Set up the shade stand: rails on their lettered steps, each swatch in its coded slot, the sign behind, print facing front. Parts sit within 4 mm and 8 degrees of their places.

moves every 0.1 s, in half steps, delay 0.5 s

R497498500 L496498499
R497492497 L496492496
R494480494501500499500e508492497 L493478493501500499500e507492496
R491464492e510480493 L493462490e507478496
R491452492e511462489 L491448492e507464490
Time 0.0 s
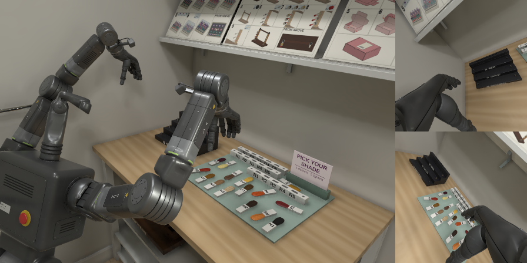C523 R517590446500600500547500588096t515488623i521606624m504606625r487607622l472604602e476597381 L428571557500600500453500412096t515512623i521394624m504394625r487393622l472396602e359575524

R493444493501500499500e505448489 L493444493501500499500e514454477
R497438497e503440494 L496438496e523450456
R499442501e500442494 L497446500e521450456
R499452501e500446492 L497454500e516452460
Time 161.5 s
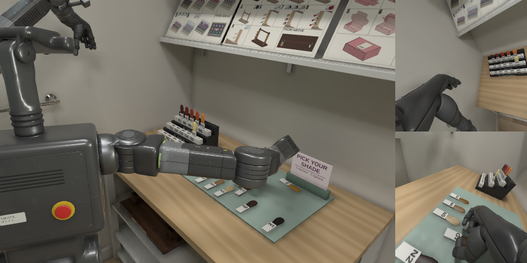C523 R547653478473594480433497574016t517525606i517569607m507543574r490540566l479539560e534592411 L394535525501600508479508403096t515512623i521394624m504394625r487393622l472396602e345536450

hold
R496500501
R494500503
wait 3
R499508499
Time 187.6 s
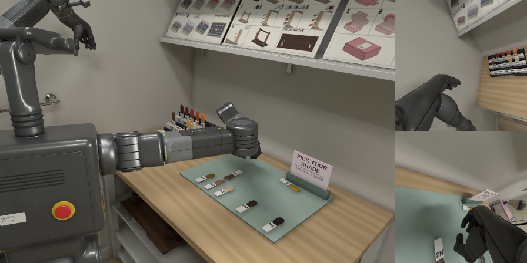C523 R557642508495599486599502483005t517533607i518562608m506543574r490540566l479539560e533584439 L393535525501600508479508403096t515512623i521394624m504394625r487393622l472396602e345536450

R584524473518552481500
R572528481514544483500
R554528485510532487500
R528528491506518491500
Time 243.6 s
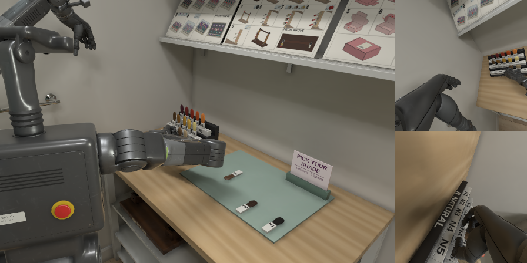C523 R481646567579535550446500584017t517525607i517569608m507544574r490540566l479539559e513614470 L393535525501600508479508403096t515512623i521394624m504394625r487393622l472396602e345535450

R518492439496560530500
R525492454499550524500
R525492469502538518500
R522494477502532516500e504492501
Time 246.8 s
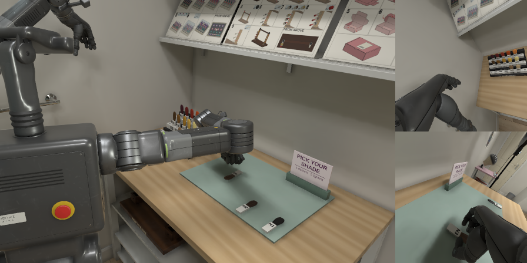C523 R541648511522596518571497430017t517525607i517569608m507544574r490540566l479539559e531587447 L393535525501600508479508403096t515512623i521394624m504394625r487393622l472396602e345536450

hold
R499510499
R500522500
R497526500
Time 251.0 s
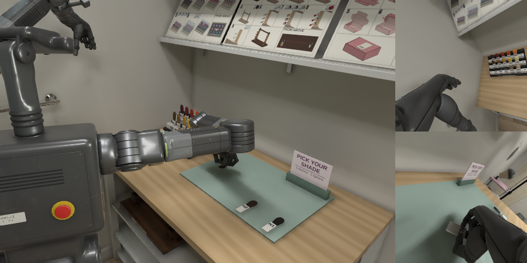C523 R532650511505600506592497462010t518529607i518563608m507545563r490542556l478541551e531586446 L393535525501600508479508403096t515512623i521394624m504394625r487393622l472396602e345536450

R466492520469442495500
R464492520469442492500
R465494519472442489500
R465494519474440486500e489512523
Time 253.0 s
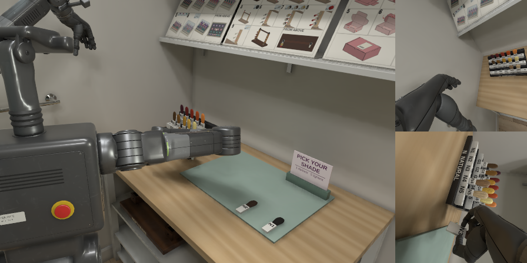C523 R501644530584554506492501600010t518529607i518563608m507545563r490542556l478541551e524597461 L393535525501600508479508403096t515512623i521394624m504394625r487393622l472396602e345535450

R433482566510466484500
R419478586e460534567
R418476599501494499500
R431474608
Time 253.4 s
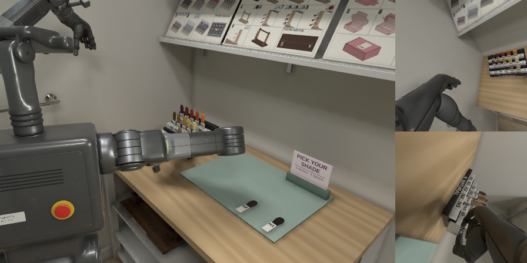C523 R494643536583535543454502589010t518529607i518563608m507545563r490542556l478541551e527595456 L393535525501600508479508403096t515512623i521394624m504394625r487393622l472396602e345535450

R452478607
R480486595
R500496578
R516508549
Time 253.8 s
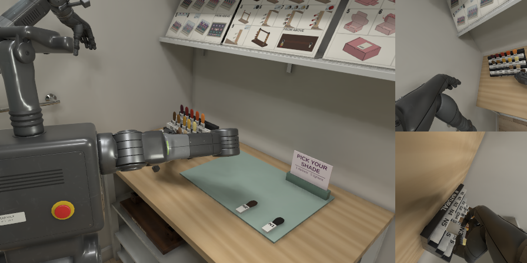C523 R480640550576525560438502578010t518529607i518563608m507545563r490542556l478541551e523599462 L394535525501600508479508403096t515512623i521394624m504394625r487393622l472396602e345535450

R519512527
R514508508
hold
hold
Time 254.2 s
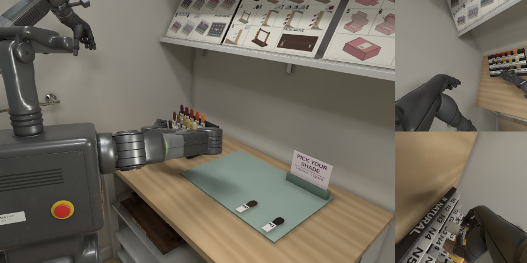C523 R472637571576525560437503578010t518529607i518563608m507545563r490542556l478541551e511605476 L393536525501600508479508403096t515512623i521394624m504394625r487393622l472396602e345535450

hold
hold
R501498499
R501500499503500500500
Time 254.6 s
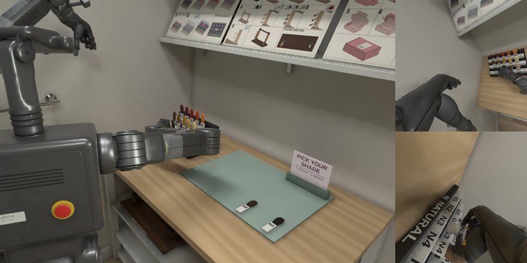C523 R474639577576525560437502578010t518529607i518563608m507545563r490542556l478541551e509606478 L394535525501600508479508403096t515512623i521394624m504394625r487393622l472396602e345535450

R501504499
R501506499501502501500
R500506497501504501500
R499504499
R499504499500504500500e494498506
R500504500497506503500
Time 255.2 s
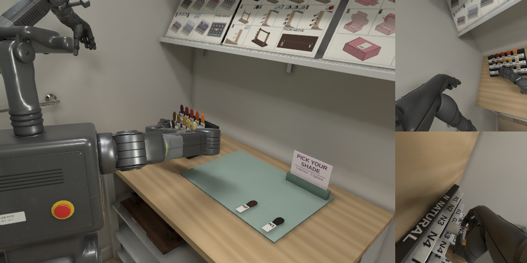C523 R475639577576525560437502578010t518529607i518563608m507545563r490542556l478541551e510606478 L393535525501600508479508403096t515512623i521394624m504394625r487393622l472396602e345535450

R499506499497508506500
R499508499497508506500t499506497r500501500
R501508499497508506500
R501508499496508504500
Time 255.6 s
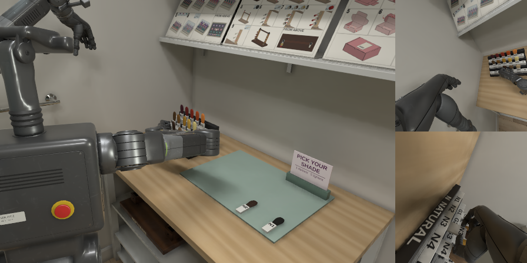C523 R475641577576525560438501579010t518529607i518563608m507545563r490542556l478541551e509607478 L393535525501600508479508403096t515512623i521394624m504394625r487393622l472396602e345535450

R501510499496506504500
R499508499496502504500
R500508497t500504498i501495498
Rt500501500i500499500
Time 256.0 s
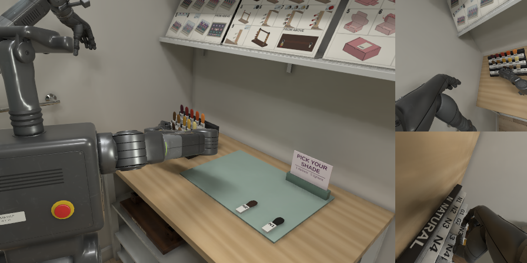C523 R475643577578528556442500582010t518529607i518563608m507545563r490542556l478541551e507607479 L393535525501600508479508403096t515512623i521394624m504394625r487393622l472396602e345535450

R499500496t500499500i500501500
R496496496t500498500i500502500
Rt500497500i500502500
Rt500497500i500502500
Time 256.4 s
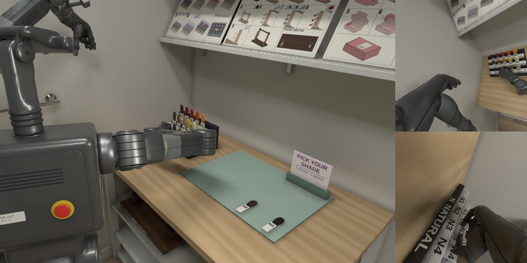C523 R476645577579532552445501584010t517529607i518563608m507545563r490543556l478541551e506608480 L393536525501600508479508403096t515512623i521394624m504394625r487393622l472396602e345535450

R497496497i500504500m500499503r500499502l500499502
R493496493i500503499m500499507r500497503l501497503
R491496492m500498507r500498506l500498505
Rt500500499m500500506r500499504l500499503
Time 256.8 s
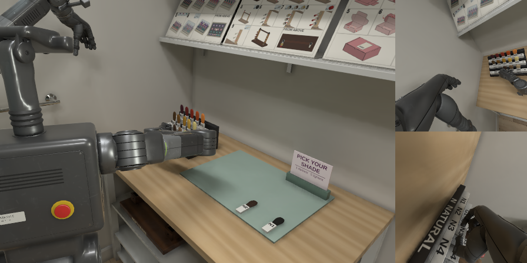C523 R476646577579533552445501584012t517528607i517565609m507545563r490543556l478541551e506608480 L393535525501600508479508403096t515512623i521394624m504394625r487393622l472396602e345535450

Rm500500505l500500502
R499496499r500500502l501500502
Rr500500502
R497496497r500500502
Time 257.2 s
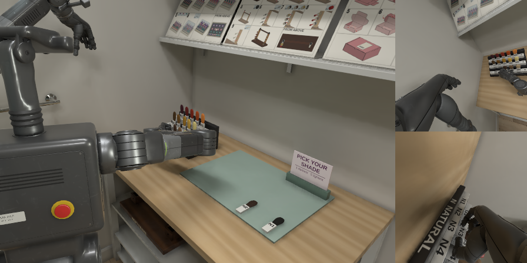C523 R475646577579533552445501584016t517525607i517569608m507544566r490541558l478540553e506608480 L393535525501600508479508403096t515512623i521394624m504394625r487393622l472396602e345535450

R490490485r500500502l500500502
R480484469500500503500r500500502
R494472444494500509500
R522464420490500516500
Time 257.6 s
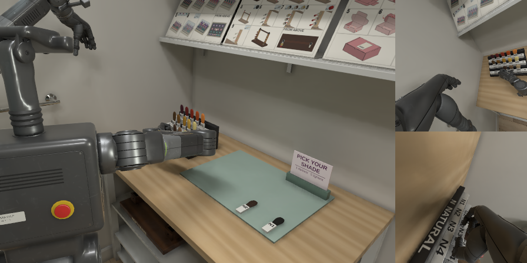C523 R474646576579533552445501584016t517525606i517569608m507543573r490540562l478539557e506609480 L393535525501600508479508403096t515512623i521394624m504394625r487393622l472396602e345535450

R548458399486500523500
R565460387482498530500
R573468379478498534500
R578476377475498537500
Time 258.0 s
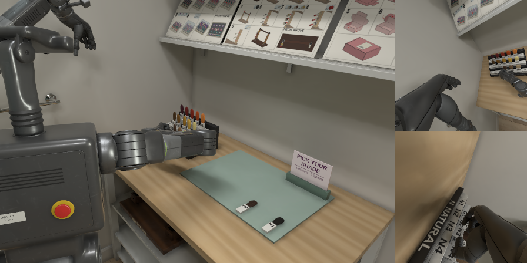C523 R473645574579533552445501583016t517525606i517569608m507543574r490540565l479539559e506608480 L393536525501600508479508403096t515512623i521394624m504394625r487393622l472396602e345535450

R576482379474498539500e560410346
R576484379472498540500e540412335
R576488379471498541500e519416334
R576490382469498543500e496406346
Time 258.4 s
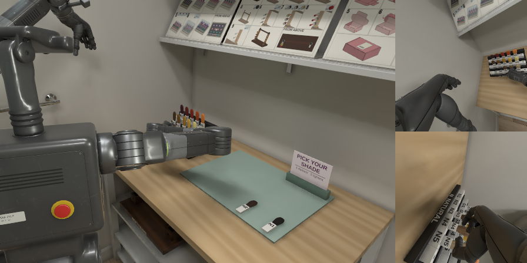C523 R480639556572548549444500583016t517525606i517569608m507543574r490540566l479539559e520599466 L394535525501600508479508403096t515512623i521394624m504394625r487393622l472396602e345535450

R566492394475498540500e478402376
R558492412479500533500e472416406
R551492427483500529500e478464423
R556496426481500529500e486514420
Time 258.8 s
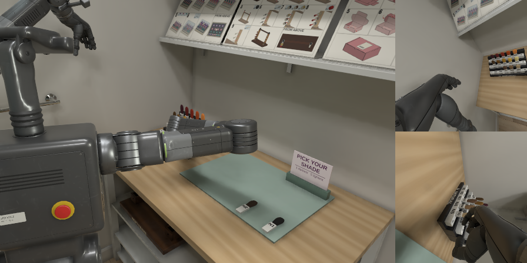C523 R495636532556573540442500582016t517525606i517569608m507543574r490540566l479539559e533582437 L393536525501600507479508403096t515512623i521394624m504394625r487393622l472396602e345536450

R561500414478500534500e492548414
R565502402475498537500
R571506390472496540500
R573510384472496540500
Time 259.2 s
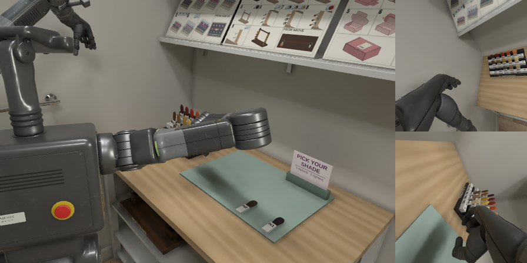C523 R507636510535590526441500581016t517525606i517569608m507543574r490540566l479539559e531564411 L394535525501600508479508403096t515512623i521394624m504394625r487393622l472396602e345535450

R575518383472496540500
R575528386474498536500
R572544392475498531500
R562554404476498527500
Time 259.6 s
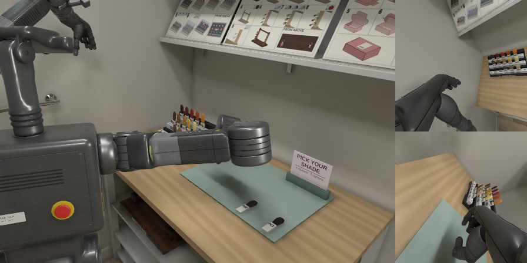C523 R519636493515598512441499581016t517525606i517569608m507543574r490540566l479539559e529570394 L394535525501600508479508403096t515512623i521394624m504394625r487393622l472396602e345535450

R550556423482498521500
R536552443485498516500
R521544467
R507532487494500503500
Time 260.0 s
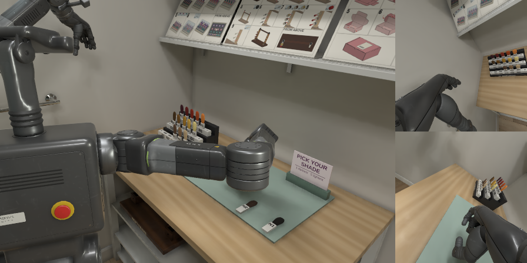C523 R533640470488599495440496580016t517525606i517569608m507543574r490540566l479539559e527578386 L393535525501600508479508403096t515512623i521394624m504394625r487393622l472396602e345535450

R499516499497500500500
hold
hold
hold
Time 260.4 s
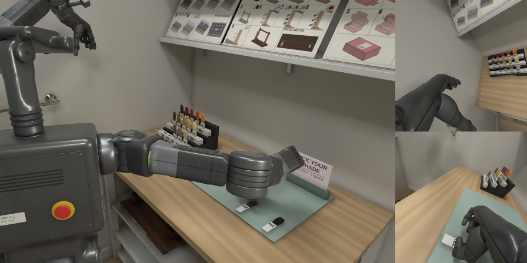C523 R543650454472595484439496579016t517525606i517569608m507543574r490540566l479539559e528584387 L394535525501600508479508403096t515512623i521394624m504394625r487393622l472396602e345535450

hold
R499498501
R499500504
hold
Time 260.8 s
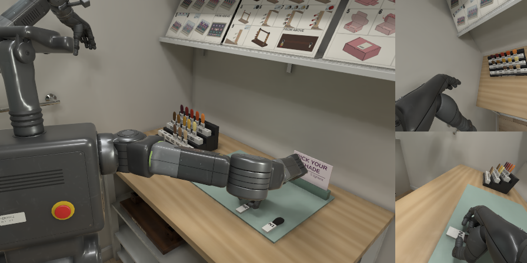C523 R544655452471594481439497579016t517525606i517569608m507543574r490540566l479539559e529586389 L394535525501600508479508403096t515512623i521394624m504394625r487393622l472396602e345535450

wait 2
R499508501499498499500
R499518501499496499500
R499522501
R499518501
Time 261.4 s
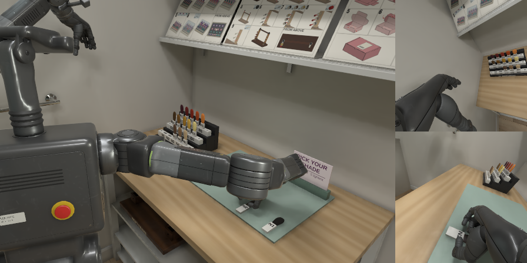C523 R544655453471594481439497579016t517525606i517569608m507543574r490540566l479539559e529586389 L394535525501600508479508403096t515512623i521394624m504394625r487393622l472396602e345535450

R497512500
R497508500
R497504500
hold
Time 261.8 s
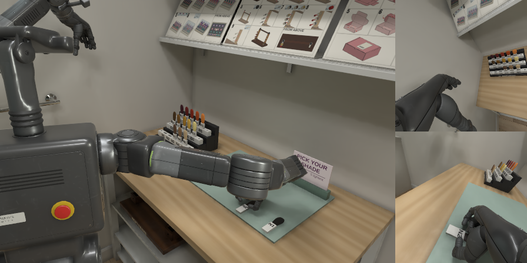C523 R544658452472594480438498578016t517525606i517569608m507543574r490540566l479539559e529586390 L394535525501600508479508403096t515512623i521394624m504394625r487393622l472396602e345535450

hold
Rt500503500i500497500
Rt500505500i500495500
Ri500495500
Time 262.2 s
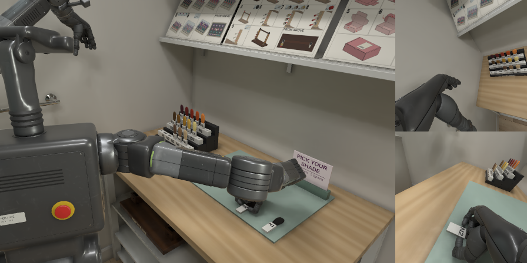C523 R544661453472594480438498578016t517525606i517569608m507543574r490540566l479539559e529588391 L394535525501600508479508403096t515512623i521394624m504394625r487393622l472396602e345535450

Ri500495500
Rt500498500i500499500
Rt500501499i500497498m500500499r500500499l500500499
Rt501504498i501495497m500500497r500500497l501500497
Rt501506497i501495497
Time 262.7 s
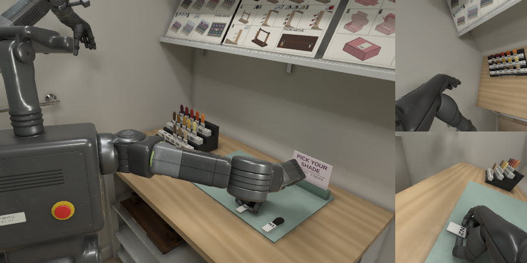C523 R544661453472594480438498578013t517527606i517567608m507543574r490540566l479539559e530588391 L394535525501600508479508403096t515512623i521394624m504394625r487393622l472396602e345535450

Rt501507498i501493498m500500497r500500497l501501497
R499492501m500500497r500500497l501501497
R499486501m500500497
R497480500m500500497r500500497l500500498
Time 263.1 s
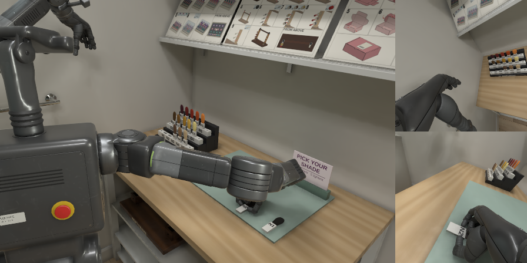C523 R544661453472594480438498578011t517528606i518564608m507543574r490540566l478539559e530588391 L394535525501600508479508403096t515512623i521394624m504394625r487393622l472396602e345535450

R496476501
R497474500t500507497m500500497r500501497l500500498
R497476500
R497484500
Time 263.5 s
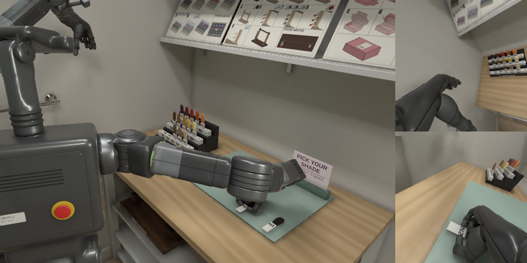C523 R544661453472594480438498578010t518529606i518564608m507543570r490540561l479540555e530588391 L394535525501600508479508403096t515512623i521394624m504394625r487393622l472396602e345535450

R497492503m500501498r500501499l500501499
hold
hold
Rm500501499r499501499l500501499
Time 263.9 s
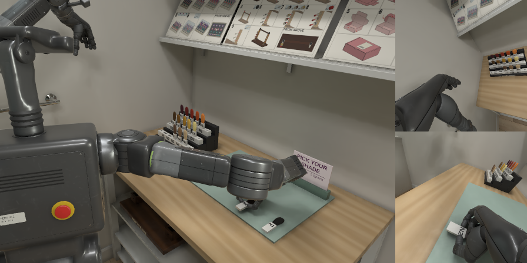C523 R544657453472594480438498578010t518529607i518564608m507543566r490540558l479540553e529586390 L394535525501600508479508403096t515512623i521394624m504394625r487393622l472396602e345535450

R494492506501500499500
R487480516503500497500
R474474536506500491500e499484499
R457476561510500487500e500482503
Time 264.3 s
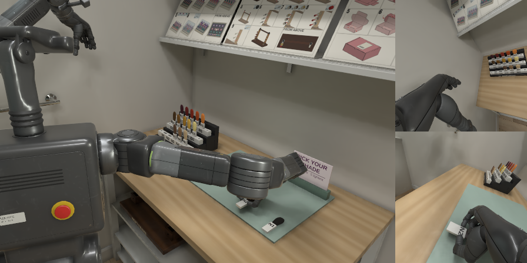C523 R544655453472594480438498578010t518529607i518564608m507544564r490541557l479541552e529586390 L394535525501600508479508403096t515512623i521394624m504394625r487393622l472396602e345535450

R442480586514500480500
R431480603518500476500
R427480610522500471500
R424482613525500469500
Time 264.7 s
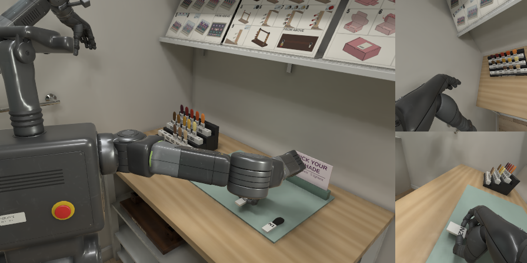C523 R543653455473595482438498578010t518529607i518564608m507545563r490542556l478542551e529585389 L394535525501600508479508403096t515512623i521394624m504394625r487393622l472396602e345535450

R422482611528500466500
R422482611528500463500
R427484607528500463500
R431486600528500466500
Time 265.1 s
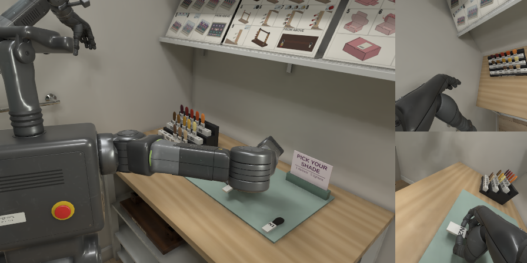C523 R532649472487599491437499578010t518529607i518564608m507545563r490542556l478542551e529582390 L394535525501600508479508403096t515512623i521394624m504394625r487393622l472396602e345535450

R438486590525500469500
R439488586524500470500e505474586
R442490580522500471500
R440492581525498471500
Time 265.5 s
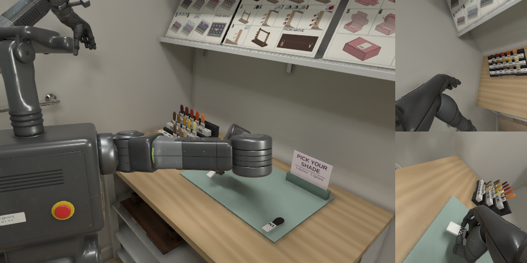C523 R518646495511599509437500578010t518529607i518564608m507545563r490542556l478542551e531577398 L394535525501600508479508403096t515512623i521394624m504394625r487393622l472396602e345535450

R438488593528500466500
R432486604531500463500
R425484614532500461500
R425486614531500460500
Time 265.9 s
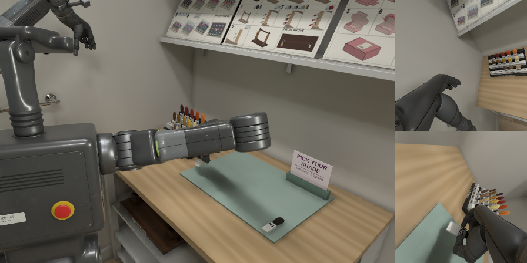C523 R506644513531592524437501578010t518529607i518564608m507545563r490542556l478542551e533569414 L393535525501600508479508403096t515512623i521394624m504394625r487393622l472396602e345535450

R425488611529502461500
R427488610528500463500
R428488611526500464500e427562618
R429488613525500466500e418552610
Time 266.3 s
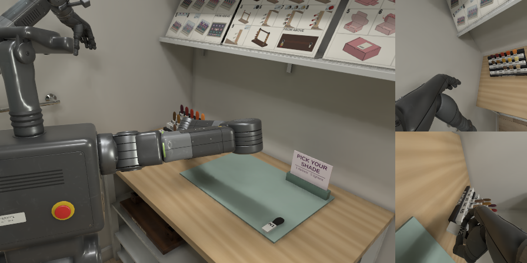C523 R494642533550577540437501577010t518529607i518564608m507545563r490542556l478542551e534580433 L394535525501600508479508403096t515512623i521394624m504394625r487393622l472396602e345536450

R434490608524500470500e414544597
R442494600521500473500e418538579
R462500585515500479500
R483506570511500483500
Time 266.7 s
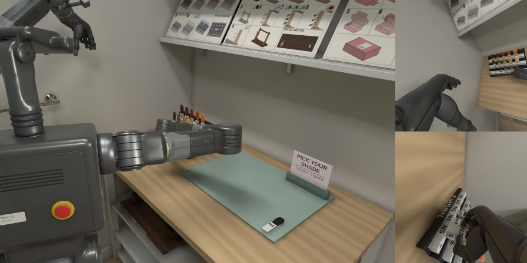C523 R480638556566554553437501577010t517529607i518564608m507545563r490542556l478542551e525595460 L393536525501600508479508403096t515512623i521394624m504394625r487393622l472396602e345536450

R506512542
R514514522
R514508505
R506504500
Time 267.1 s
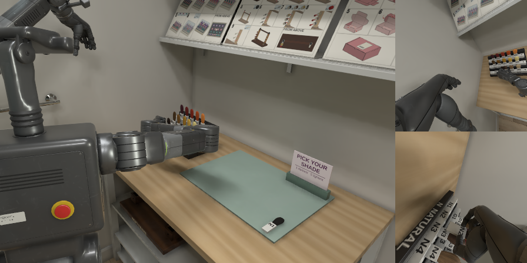C523 R467636577574532559437501578010t517529607i518564608m507545563r490542556l478542551e508604479 L393536525501600508479508403096t515512623i521394624m504394625r487393622l472396602e345536450

hold
R499498499501500499500
hold
hold
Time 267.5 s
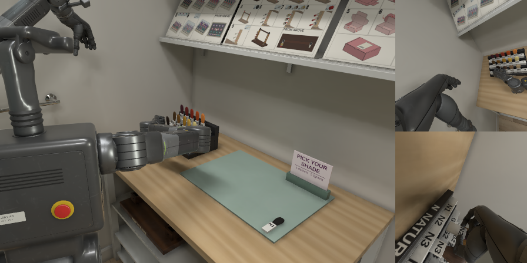C523 R468638586576526560438502578010t517529607i518564608m507545563r490542556l478542551e501607485 L393535525501600508479508403096t515512623i521394624m504394625r487393622l472396602e345535450

hold
hold
R500496497
R501496496
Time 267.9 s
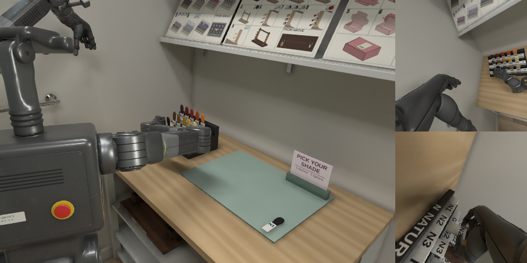C523 R468639586576525560437502578010t517529607i518564608m507545563r490542556l478542551e501607484 L393535525501600508479508403096t515512623i521394624m504394625r487393622l472396602e345535450

R500496494
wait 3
R500498497499500501500
R500502497499500504500
R499504499
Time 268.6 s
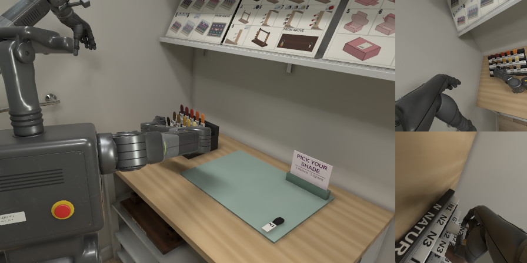C523 R468639585576525560437502578010t517529607i518564608m507545563r490542556l478542551e501607484 L393535525501600508479508403096t515512623i521394624m504394625r487393622l472396602e345535450

R499506499500502503500
R497506497
R497506497500504500500
R499506499500504500500
R500504500499506501500
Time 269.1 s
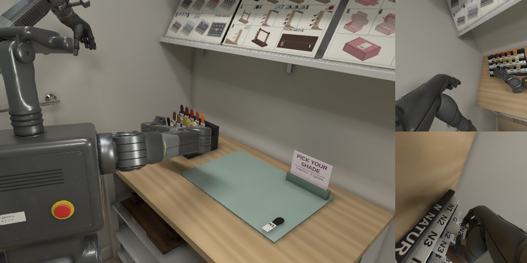C523 R468639585575527560437501578010t517529607i518564608m507545563r490542556l478542551e502607484 L393535525501600508479508403096t515512623i521394624m504394625r487393622l472396602e345535450

R501506499497508506500
R500506500497508506500
R500508500497508506500
R500508500496508504500
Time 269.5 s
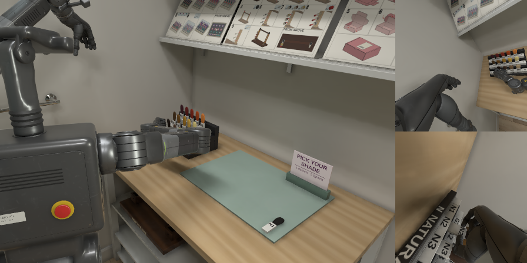C523 R468641585576527559439501579010t517529607i518564608m507545563r490542556l478542551e501608484 L393535525501600508479508403096t515512623i521394624m504394625r487393622l472396602e345535450

R500508497496506504500
R500508497496502504500
R500506497t500504498i501496498
Rt500501500i500499500
